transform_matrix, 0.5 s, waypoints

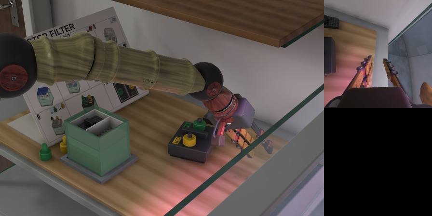R 846 -145 959, 60 -9 -79, 32 -88 35, 36. Base. Camera 15 -843 1681, 53 69 -50, 79 -61 0
matrix: 0.734 0.318 0.599 0.846 0.460 -0.883 -0.095 -0.145 0.499 0.345 -0.795 0.959; gripper: 0.036
base: 0.000 0.000 0.000

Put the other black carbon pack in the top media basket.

matrix: 0.735 0.318 0.599 0.848 0.461 -0.882 -0.099 -0.141 0.496 0.349 -0.795 0.959
base: 0.038 0.118 0.001
